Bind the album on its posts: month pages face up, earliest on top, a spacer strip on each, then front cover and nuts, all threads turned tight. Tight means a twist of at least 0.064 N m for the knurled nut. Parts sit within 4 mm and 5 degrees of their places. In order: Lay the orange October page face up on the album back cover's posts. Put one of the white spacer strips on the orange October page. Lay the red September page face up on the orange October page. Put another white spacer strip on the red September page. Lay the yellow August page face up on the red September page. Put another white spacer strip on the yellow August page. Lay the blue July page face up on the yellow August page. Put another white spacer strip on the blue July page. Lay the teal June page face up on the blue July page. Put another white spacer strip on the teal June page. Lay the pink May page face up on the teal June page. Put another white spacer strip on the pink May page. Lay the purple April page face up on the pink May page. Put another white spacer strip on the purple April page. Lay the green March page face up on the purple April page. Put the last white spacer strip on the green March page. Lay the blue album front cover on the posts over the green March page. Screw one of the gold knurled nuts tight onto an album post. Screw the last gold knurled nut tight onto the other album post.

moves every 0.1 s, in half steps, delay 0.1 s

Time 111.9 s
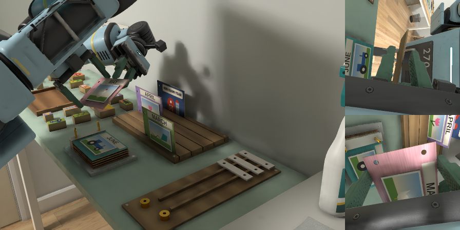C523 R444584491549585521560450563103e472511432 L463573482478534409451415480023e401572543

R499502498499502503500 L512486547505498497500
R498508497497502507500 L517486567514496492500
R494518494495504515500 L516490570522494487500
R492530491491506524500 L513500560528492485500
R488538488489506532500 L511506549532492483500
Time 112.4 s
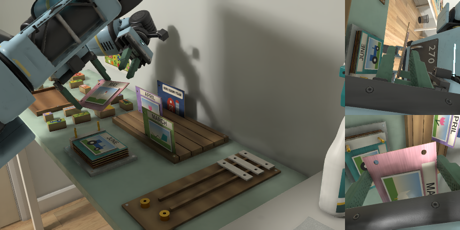C523 R444586490544588518564455562103e474513432 L467570495483544412447421471023e401565545

R487540487488506535500 L511508545531492481500
R487540487488508535500 L510506548531490481500
R486538488487508533500 L510506548532490483500
R487544489489506532500 L509506541528492485500
R489550490490506527500 L505504532521494488500
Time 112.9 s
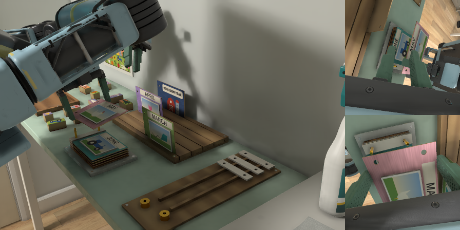C523 R440596487515599505578485561103e484526429 L470572509500569428439443445023e396557550

R493546492493504520500 L505502520514496492500
R495530496 L502500508
R499516498
R500506500
hold
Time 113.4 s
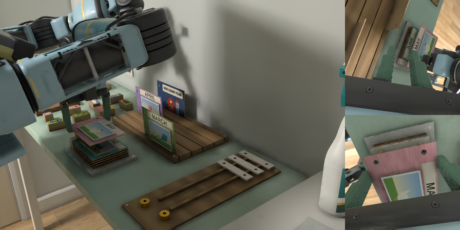C523 R438606485500600500581500559103e488535427 L471572513506577436437453438023e394555552

hold
R500504500
R500508500
R500514500
R500520500
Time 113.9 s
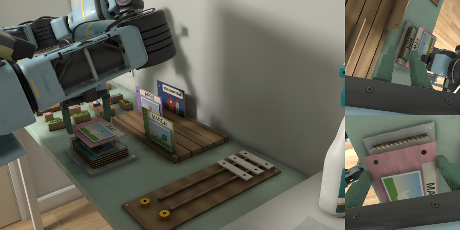C523 R438607485500600500581500559103e488536428 L470572513506576436438453438023e394555552

R500518500e499502503
R500510500
R500504500
hold
hold
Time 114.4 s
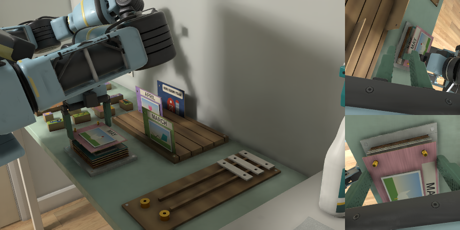C523 R438611485500600500581500559103e487537428 L470572513506576436438453438023e394555552

hold
R500506500
R500514500
R500518500
R500518500
hold
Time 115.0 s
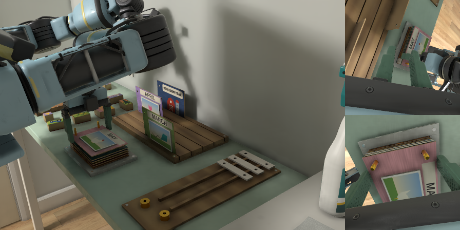C523 R438614485500600500581500559103e487539429 L471572513506576436438453438023e394555552

hold
R500500500
hold
R500500500500500500510
hold
hold
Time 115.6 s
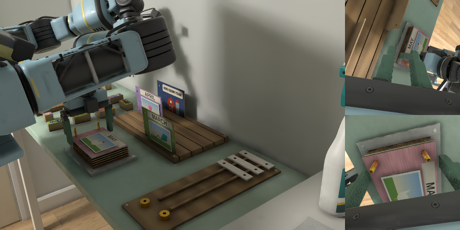C523 R438615485500600500581500559110e487539429 L471572513506576436438453438023e394555552

hold
R500498500
R500490500
R502478496500498500500
R516468484500492500500
R532464467500482500500
R547474451500472500500 L500500500
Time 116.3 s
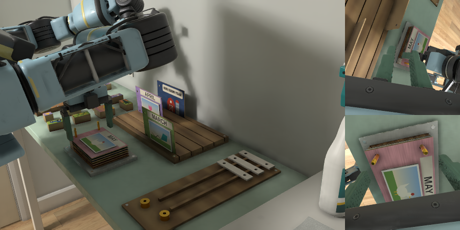C523 R439610484500600501579500561110e489537426 L470572513506576436438453438023e394555552

R558488437500466500500 L501502502502500499500
R564494431500464500500 L505508501504502495500
R565496430497462499500e537496410 L511516503508504490500
R564496431497462499500e528494411 L520526507515508482500e498500501
R564494431500464500500e523498407 L528534511521510476500
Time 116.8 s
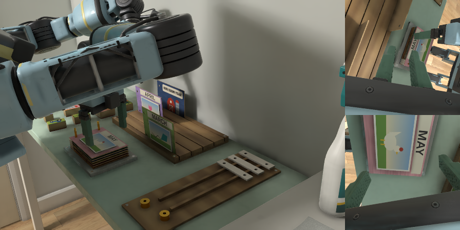C523 R455606467500600501556500583110e499535405 L472574514508578438435457437023e394556552

R565494433500464500500e520502402 L531536512521512473500
R565496433499462498500e514504403 L531542512521512473500
R566496435499462498500e505502408 L532538514523512472500
R568498438499462498500 L529538513522512475500
R570498446499462498500 L523528507516508481500
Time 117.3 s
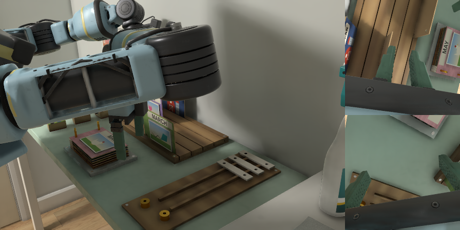C523 R473605448500600501523499597110e503535378 L480585517523585453421488439023e393558552

R574502456497462499500 L515518505511506487500
R578506467497464499500 L507508503506502494500
R584510477500464500500
R591512488500462500500 L500500500500500500500
R595514499499462498500e501508502
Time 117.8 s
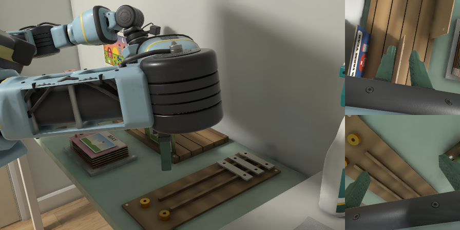C523 R494606437499600500488500599110e502540361 L484589519530587460418502442023e393560552

R599518513499462498500e505504520
R601522524499462498500e506508534
R601524528499464498500
R595522529502466499500
R573516524502474499500
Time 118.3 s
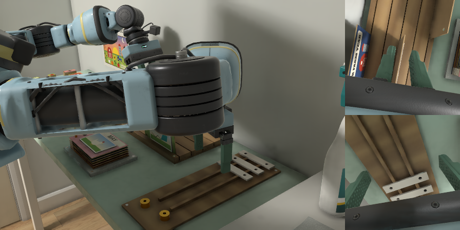C523 R521611441499600499455500589110e504543367 L484589519530587460418502443023e393560552

R546510514501484497500
R521504508501492497500
R505502504
R501500502
R500500500500500500500
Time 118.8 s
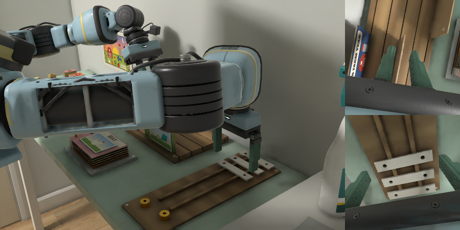C523 R532614444500600500443500582110e504545373 L484589519530587460418502443023e393560552

hold
L500502500
R498508501 L501512502
R499516503500498500500 L501522502
R501526502 L503536501
R500532500500498500500 L503542501
R500528500 L500534500
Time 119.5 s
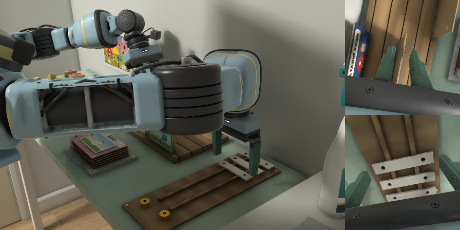C523 R532617445500600500442500581110e505547374 L484594519530587460418502443023e393562552

R500516500 L500522500
hold
R500502500
R500502500 L500500500
hold
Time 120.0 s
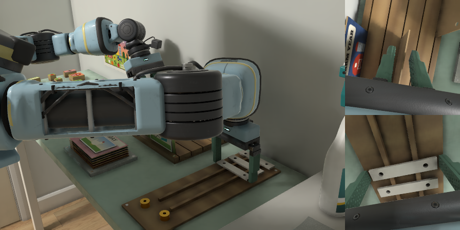C523 R532621445500600500441500581110e505549374 L484599519530587460418502443023e392565551

R500500500500500500494 L500500500500500500494
hold
R500500500500500500494 L500500500500500500494
hold
L500500500500500500496
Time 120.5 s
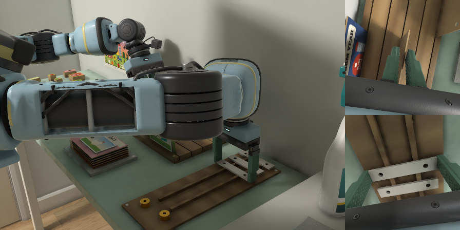C523 R532621445500600500441500581104e505549374 L484599519530587460418502443011e392565551

hold
L500500500500500500497
hold
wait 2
R500498500
R500490500
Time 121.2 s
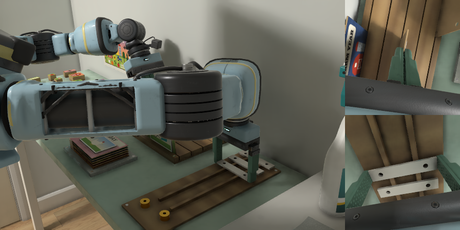C523 R532621445500600500441500581103e505549374 L484599519530587460418502442001e392565552

R497478499 L500498500
R481464495500506500500e498476485 L500492500
R461454489500514500500e497470476 L500482500
R432462480500524500500e494472459 L500460500
R407476474500532500500 L500440500
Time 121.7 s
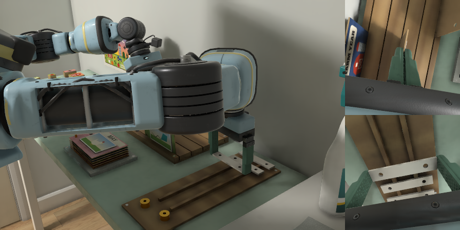C523 R528614443500600500446500584103e504544371 L484597519530587460418502442001e392564552

R399480472501534502500 L499424498
R397480476499536503500 L499414498e507452500
R397482485499538503500 L500408500
R402486496501538502500 L499412498498498501500
R408488511501538502500 L503432477492494510500
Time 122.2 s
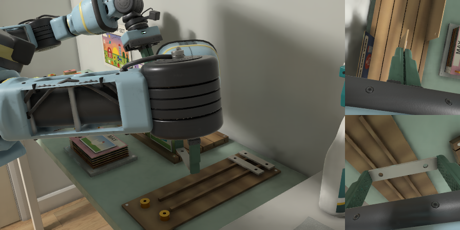C523 R501608437500600500476500597103e502540361 L484576519530587460418502443001e395553551

R414490524498538501500 L506450456485490518500
R420492534498538501500e506478557 L508472444481488523500
R426492544501538502500 L509486441479486524500
R430492554501536502500 L509494441478486525500
R432496562501536502500 L509492445481486523500e532492472
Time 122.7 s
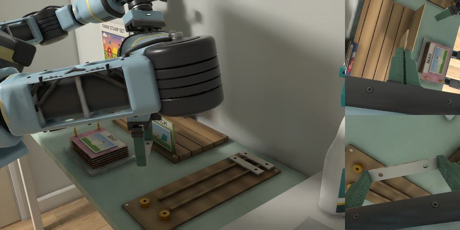C523 R478605444500600500512500599103e503537372 L485564507520585450425480437001e404547545

R432498566501538502500 L508496458485490518500e518494480
R435498567500538500500 L504496476490494511500
R436496569500538500500 L503500489
R437496570501538502500e474492593
R436496569503538501500e467488590
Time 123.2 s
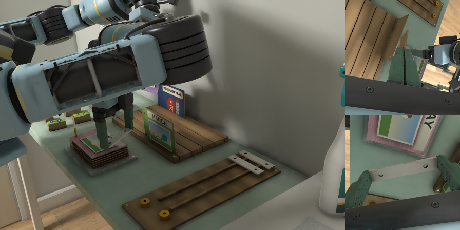C523 R460604462500600499546501589103e501534398 L487563497512580442434462435001e409546540

R436496569502538499500
R436496569500538500500
R438498568501536502500
R444504562503530501500
R451512555500524500500
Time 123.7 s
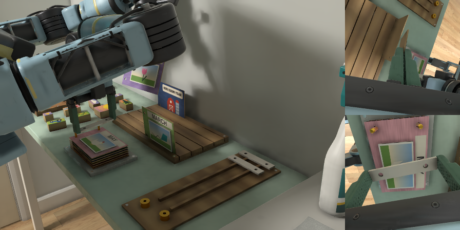C523 R443603481500600500574500567103e490533422 L487563498512580442434463435001e409546540

R469512537500512500500
R485510518
R497506507
Re497494502
hold
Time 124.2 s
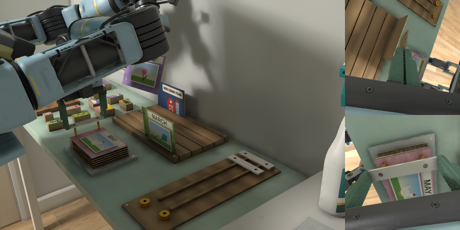C523 R435606490500600500581500559103e484535432 L487563497512580442434463435001e409546540

hold
R500504500
R500508500501502502500
R499516498
R499520498
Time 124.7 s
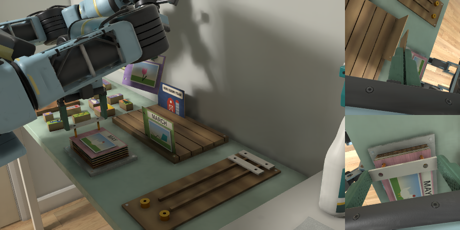C523 R435607490500600500581500559103e484535432 L487563497512580442434463435001e409546540

R500518500
R501512502
R500506500
hold
hold
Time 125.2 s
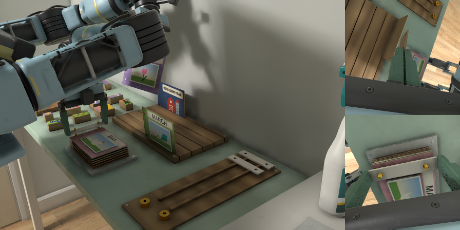C523 R435610490499600500581500558103e484537432 L487563498512580442434463435001e409546540

hold
R500508500
R500514500
R500516500
R500514500
hold
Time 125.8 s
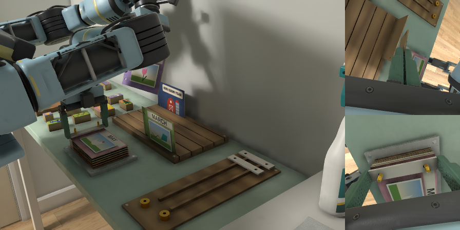C523 R435613489499600500581500558103e484538433 L487563497512580442434463435001e409546540

R500502500
hold
hold
R500500500498500501510
hold
R500502500500500500500
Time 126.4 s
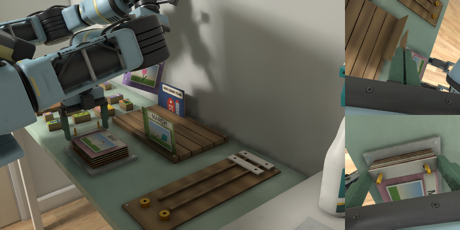C523 R435614489499600500581501558103e484539433 L487563497512580442434463435001e409546540

hold
R500492500
R500478500
R503456501501498495500 L495502496497500502500
R505432501505496485500 L488506491491502505500
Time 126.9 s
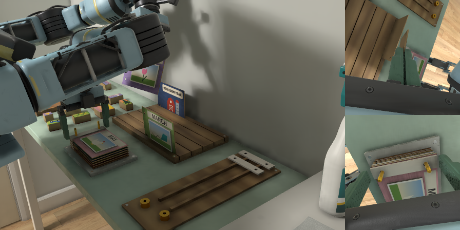C523 R435612489499600500581501558110e484538433 L487563498512580442434463435001e409546540

R507424500508496474500 L476510484485504509500
R509428499511494468500 L464516475475506517500
R512434500513494467500e466428502 L457520472470508520500
R513434502512494465500 L456522470469510519500
R512436500512494465500 L456518470469508519500
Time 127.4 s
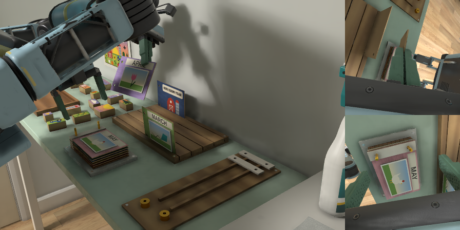C523 R437593490523597509576476561110e478521432 L479566492501570428437445446001e407554541

R511438498513494467500 L456518470468508521500
R509448499510494473500 L456518470468510521500
R505464501505496481500e484480500 L457518472470510520500
R504480500503498489500e494496501 L463516478475508517500
L474510483481504511500
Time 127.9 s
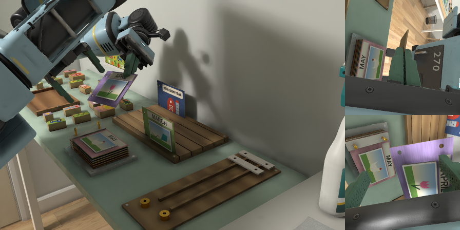C523 R440578489547586519562452561110e471508432 L467571484483544412446421471001e403568542

R500498500 L485506490488502507500
L493502497495502503500
hold
hold
R505508501
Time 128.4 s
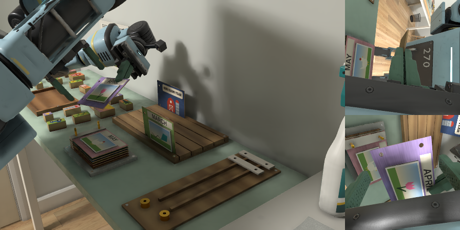C523 R440577489549585520561450561110e471508431 L463573482478534409450415480001e402574542

R510516505
R514522508500498500500
R517526509
R513522506
R509514504
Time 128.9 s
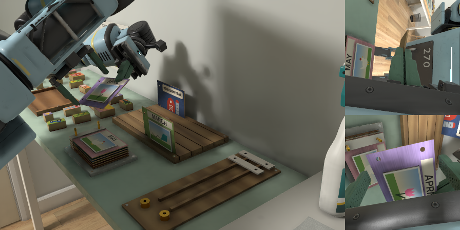C523 R443582491549585520561450562110e472511432 L463573482478535409450415480001e402574542

hold
R500502500
hold
hold
R500500500500500500494
hold
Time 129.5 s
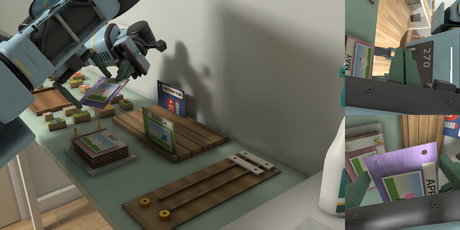C523 R444584491549585520561450562109e473512432 L463573482478535409450416480001e402574542

R500500500500500500494
hold
R500500500500500500494
hold
hold
L500500500500500500523
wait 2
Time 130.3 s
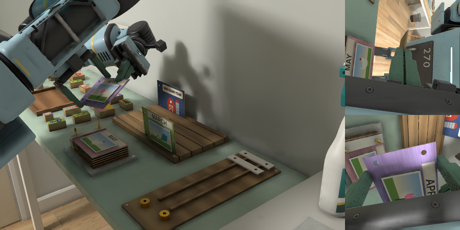C523 R444584491549585521561450562103e473512432 L463573482478535409450416480003e402574542

hold
hold
hold
L502496508
L506490525
R499504498499500503500 L512486547503498498500
